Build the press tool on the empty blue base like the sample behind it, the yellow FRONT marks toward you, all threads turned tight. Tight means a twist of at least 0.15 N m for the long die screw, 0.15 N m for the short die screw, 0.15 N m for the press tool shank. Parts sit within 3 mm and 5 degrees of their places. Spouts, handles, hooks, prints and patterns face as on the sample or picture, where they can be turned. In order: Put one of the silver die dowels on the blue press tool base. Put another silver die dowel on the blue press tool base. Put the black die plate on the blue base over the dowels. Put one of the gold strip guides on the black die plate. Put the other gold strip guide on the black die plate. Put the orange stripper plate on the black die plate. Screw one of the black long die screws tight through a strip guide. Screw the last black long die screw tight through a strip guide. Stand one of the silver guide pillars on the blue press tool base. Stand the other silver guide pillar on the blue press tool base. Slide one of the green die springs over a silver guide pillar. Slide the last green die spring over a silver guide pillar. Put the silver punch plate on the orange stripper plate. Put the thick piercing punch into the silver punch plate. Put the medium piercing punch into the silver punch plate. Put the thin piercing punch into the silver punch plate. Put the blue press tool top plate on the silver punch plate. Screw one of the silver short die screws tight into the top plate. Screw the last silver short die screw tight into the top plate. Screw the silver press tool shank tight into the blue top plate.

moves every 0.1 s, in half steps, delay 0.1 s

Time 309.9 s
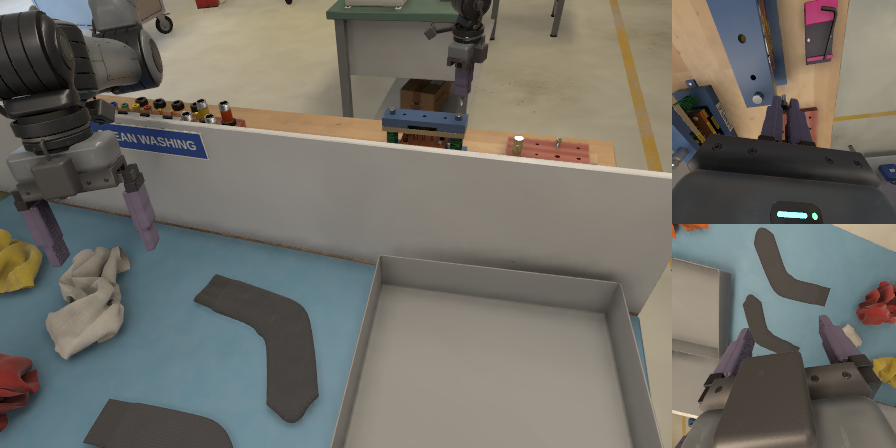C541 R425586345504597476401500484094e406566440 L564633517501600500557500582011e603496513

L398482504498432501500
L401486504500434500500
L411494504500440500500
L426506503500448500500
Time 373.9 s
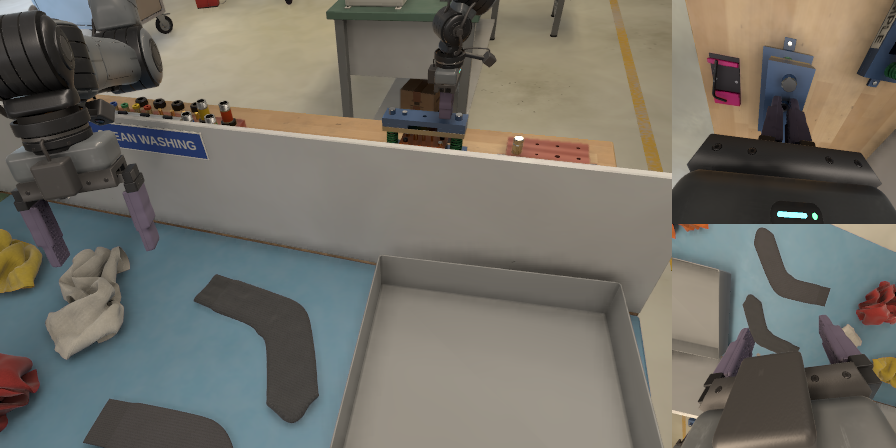C541 R425586345504597476401500484094e406566441 L556644509500600500455500411011e601510515

L500500500500616500500
L500500500500616500500
L500500500500616500500
L500500500500618500500
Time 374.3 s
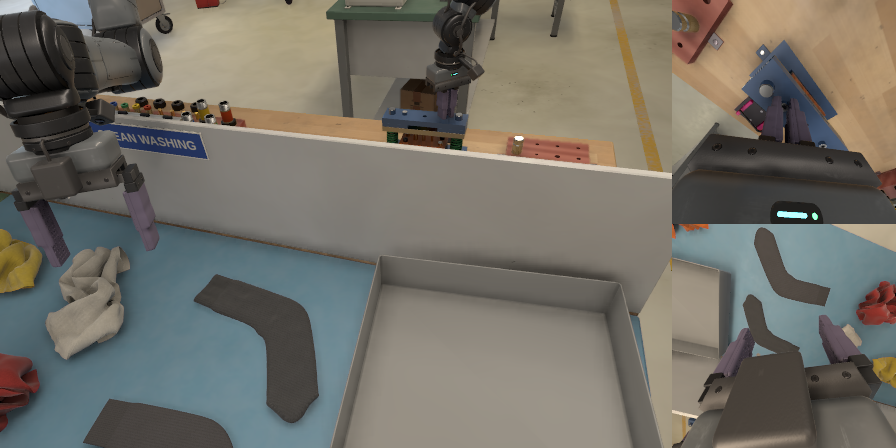C541 R425586345504597476401500484094e406566441 L556644509500600500402500478011e601510515

L500500500502618499500
L500500500502618499500
L500500500500612500510
L500500500500584500506
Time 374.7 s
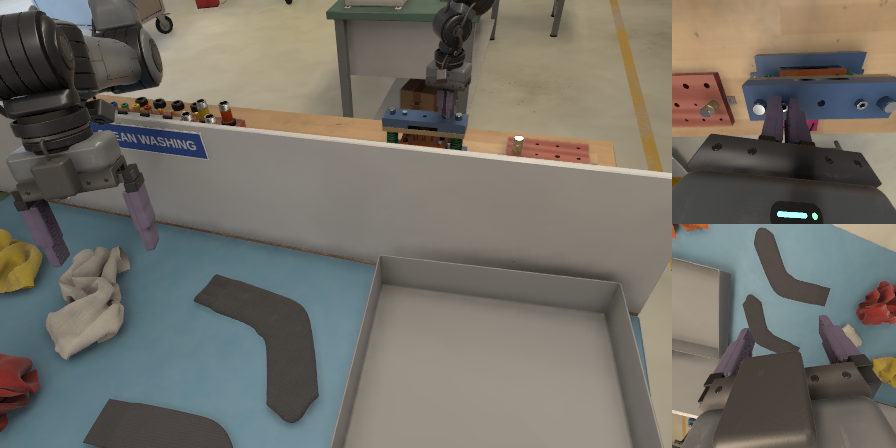C541 R425586345504597476401500484094e406566441 L556644509500600500422500562011e601510514

L500500500500550500500
L500500500500524500500
hold
hold
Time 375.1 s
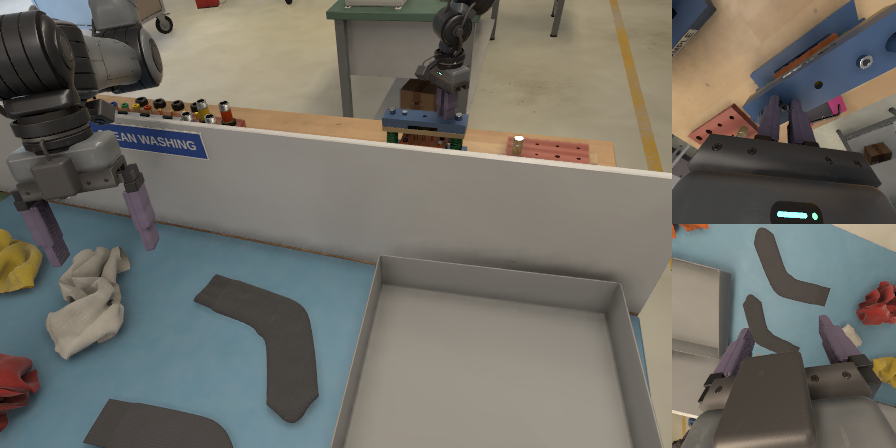C541 R425586345504597476401500484094e406566441 L556644509500600499456501590017e601510514

hold
hold
L500500500501484502500
L500500500501462502500
L500500500500428500500
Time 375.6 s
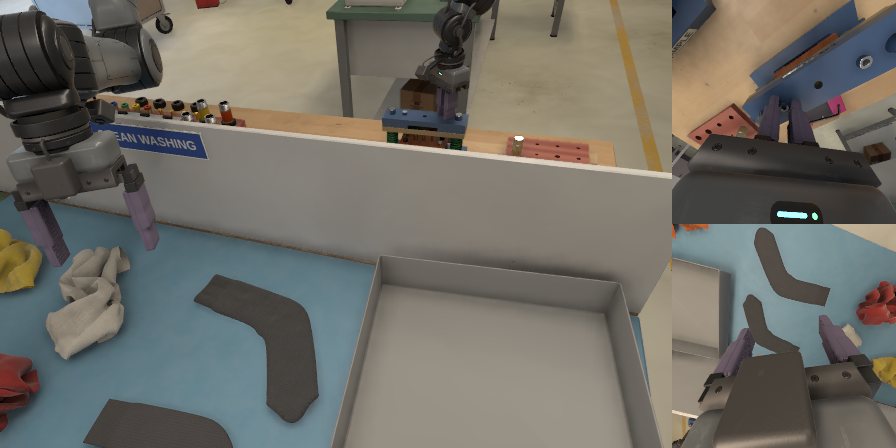C541 R425586345504597476401500484094e406566441 L556644509500600500452500588017e601510514

L500500500500398500500e499504493
L499500498500386500500
L500500497500382500500
L500500503502382499500
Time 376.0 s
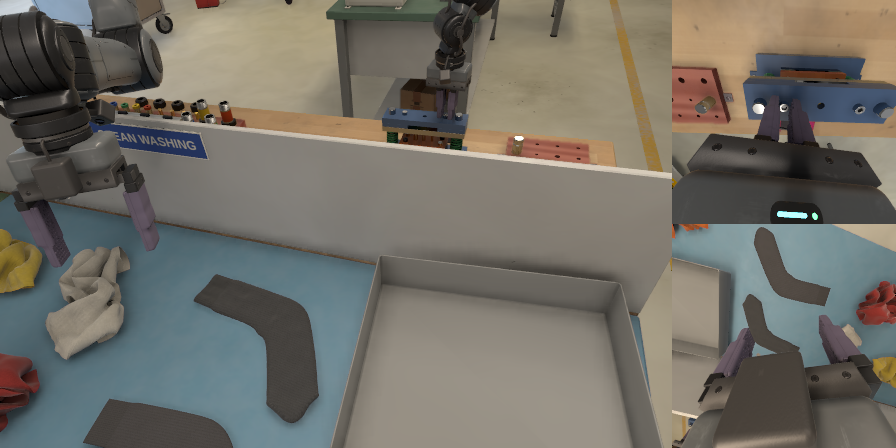C541 R425586345504597476401500484094e406566440 L556644508500600500407500537017e601510513

L500500500500382500500
L500500500500382500500
L502500499500382500500
L500500500500382500500
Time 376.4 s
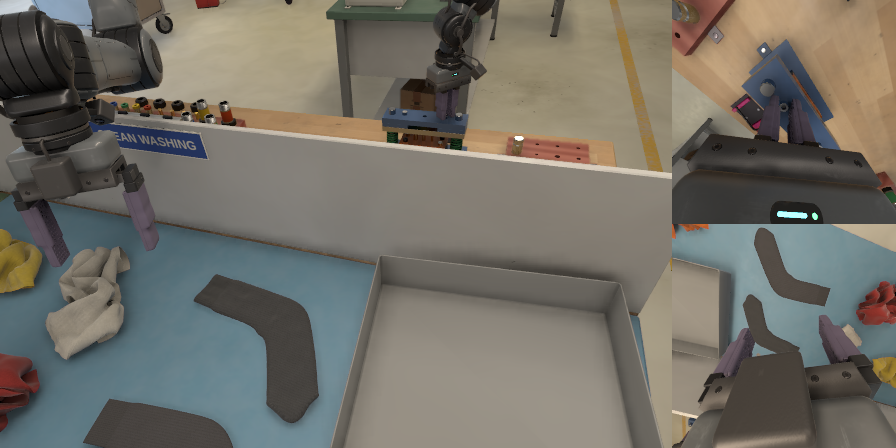C541 R425586345504597476401500484094e406566440 L556644509500600500413500451017e601510514

L500500500500382500500
L500500500502382499500
L500500500502382499500
L500500500500382500500
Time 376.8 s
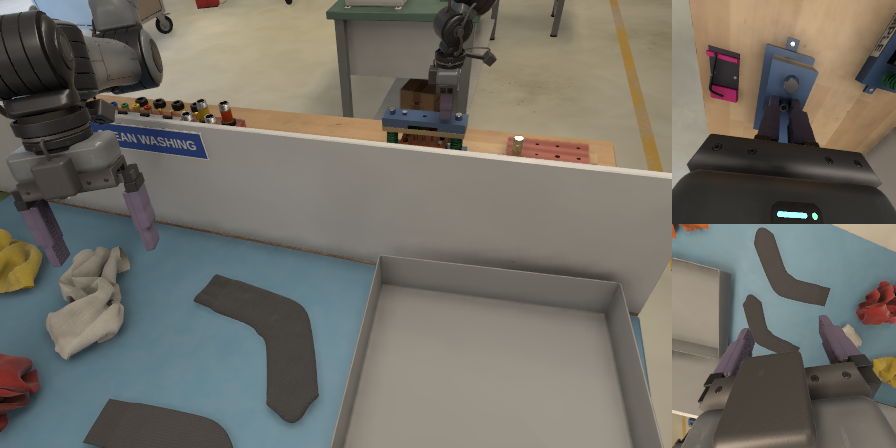C541 R425586345504597476401500484094e406566440 L556644509500600500484500401017e601510514

L500500500500382500500
L500500500500382500500
L498500501500382500500
L500500500500382500500
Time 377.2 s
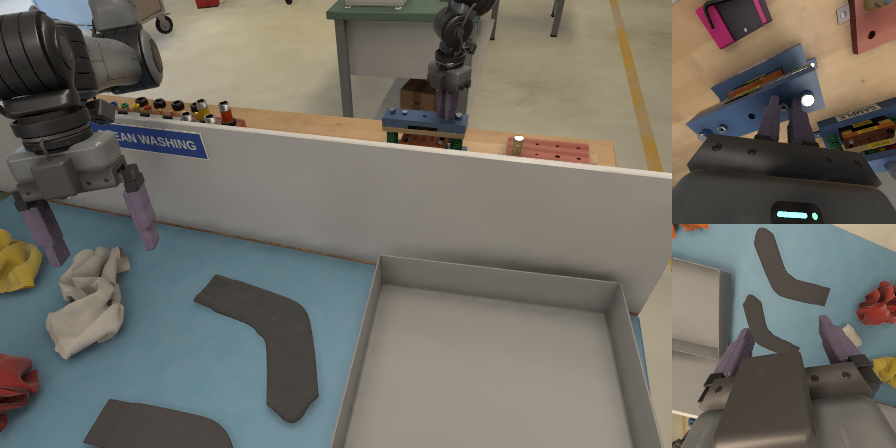C541 R425586345504597476401500484094e406566440 L556644509500600500567500426017e601510515

L500500500500382500500
L500500500500382500500
L500500500500382500500
L500500500500382500500
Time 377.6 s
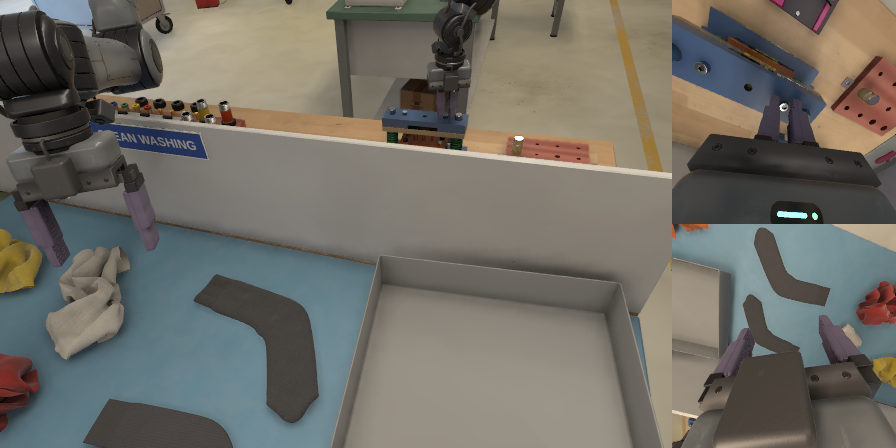C541 R425586345504597476401500484094e406566440 L556644509500600500600500507017e601510515

L500500500500388500484
L500500500500416500500
L500500500500448500500
L500500500500476500500
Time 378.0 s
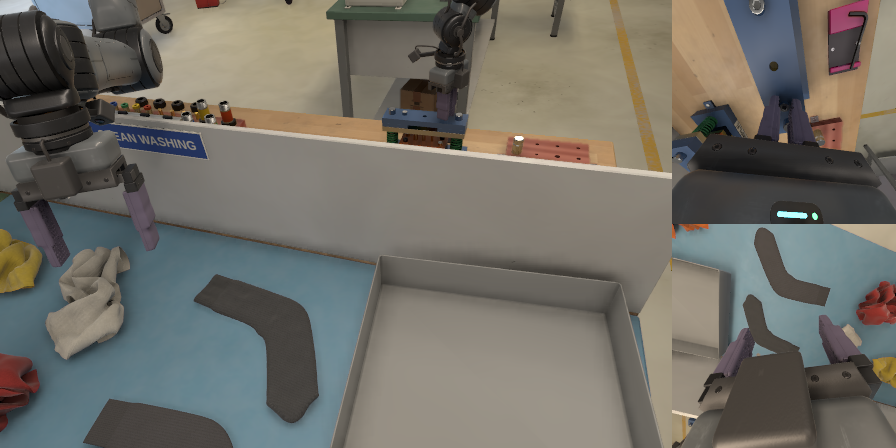C541 R425586345504597476401500484094e406566440 L556644509500600500565500576012e601510516

L500500500500492500500
hold
hold
L500500500500518500500
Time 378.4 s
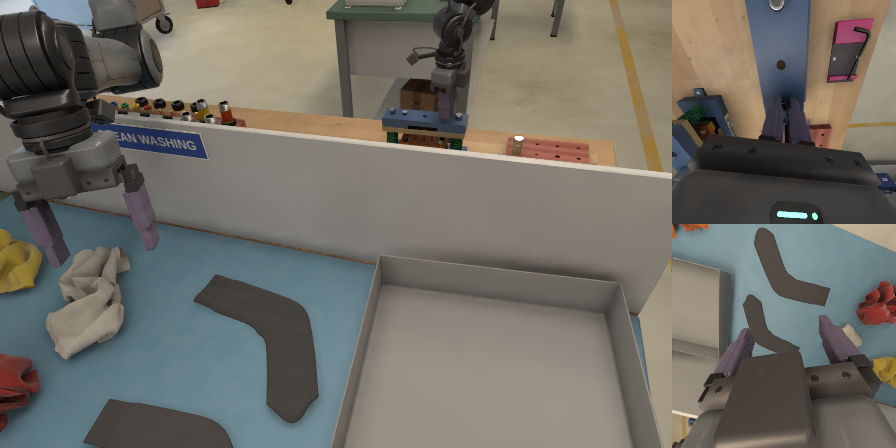C541 R425586345504597476401500484094e406566440 L556644509500600500556500583011e601510516

L500500500500540500500
L500500500500570500500
L500500500500600500500
L500500500500614500500
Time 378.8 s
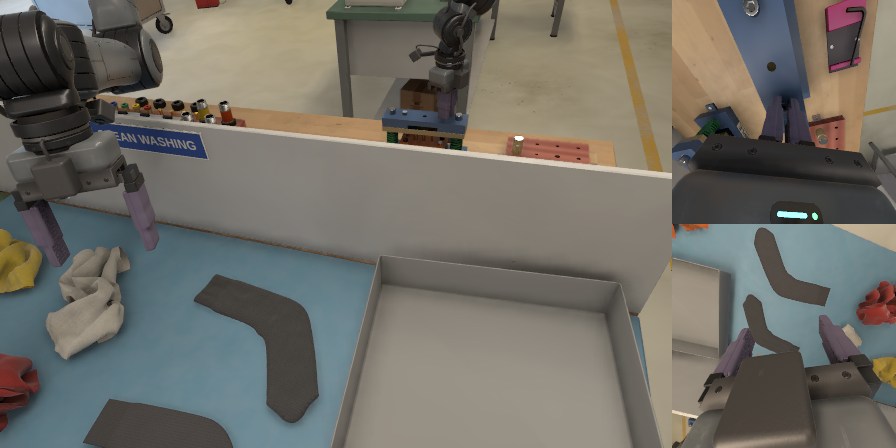C541 R425586345504597476401500484094e406566440 L556644509500600500578500562011e601510516

L500500500500616500500
L500500500500616500500e501500492
L500500500500616500500
L500500500500616500500
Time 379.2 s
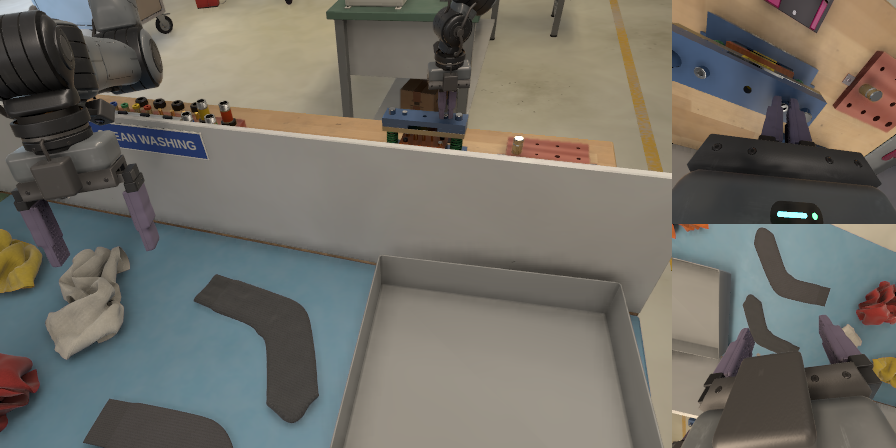C541 R425586345504597476401500484094e406566440 L556644509500600500598500480011e601510515

L500500500500616500500
L500500500500616500500
L500500500500616500500
L500500500500616500500
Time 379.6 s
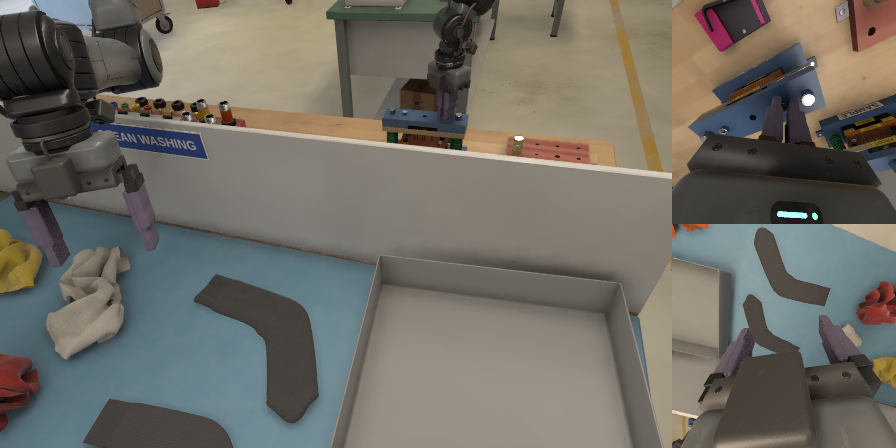C541 R425586345504597476401500484094e406566441 L556644509500600500547500412011e601510515

L500500500500616500500
L500500500500616500500
L500500500500616500500
L500500500500616500500
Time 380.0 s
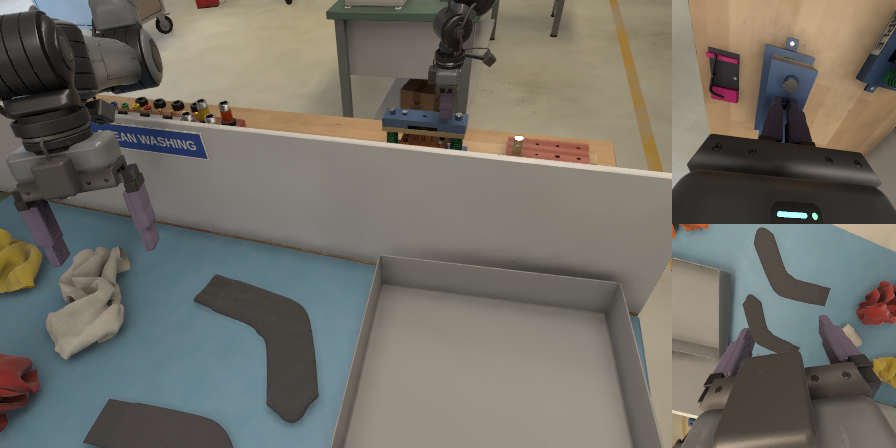C541 R425586345504597476401500484094e406566441 L556644509500600500461500408011e601511515

L500500500500610500500
L500500500500584500500
L500500500500554500500
L500500500500538500500
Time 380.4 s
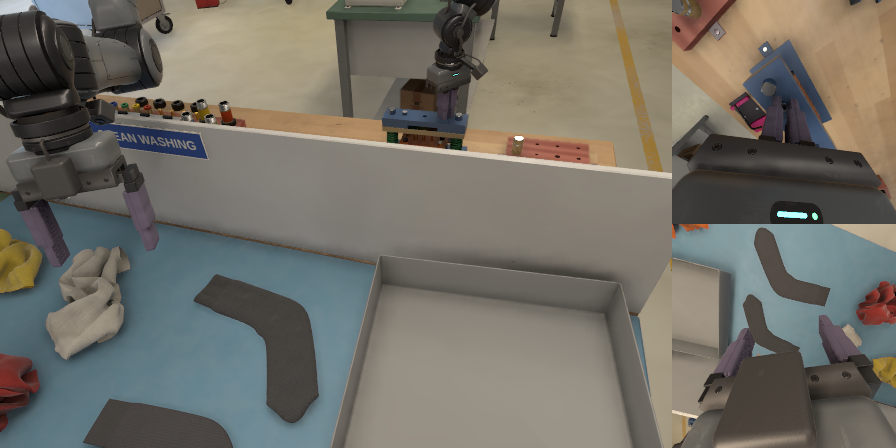C541 R425586345504597476401500484094e406566440 L556644509500600500408500462011e601511514

L500500500500534500500
L500500497500534500500
L500500497500534500500
L499500498500534500500
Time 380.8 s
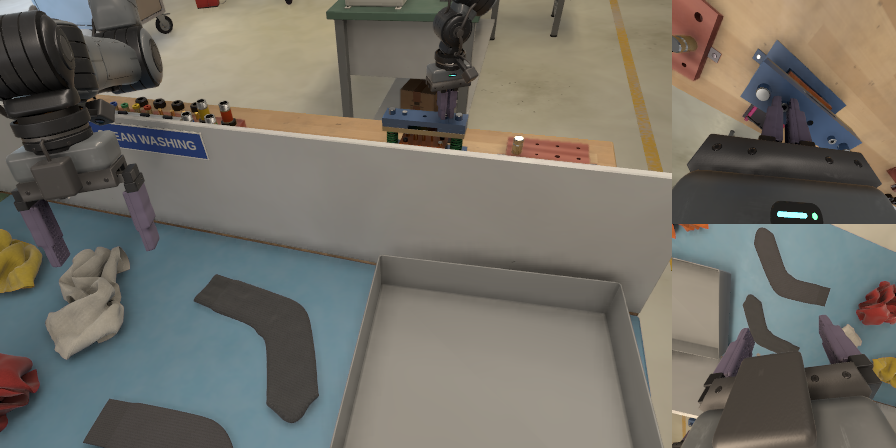C541 R425586345504597476401500484094e406566440 L556644509500600500401500488011e601511514

L500500500500534500500
L500500500500534500500
L500500500500534500500
L500500500500534500500
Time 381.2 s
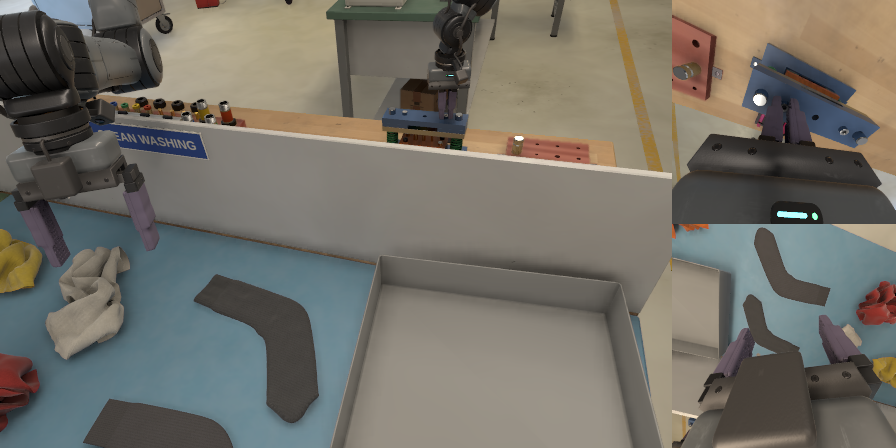C541 R425586345504597476401500484094e406566440 L556644509500600500401500512011e601511514

L500500500500536500500
L500500500500536500500
L500500500500532500500
L500500500500520500500
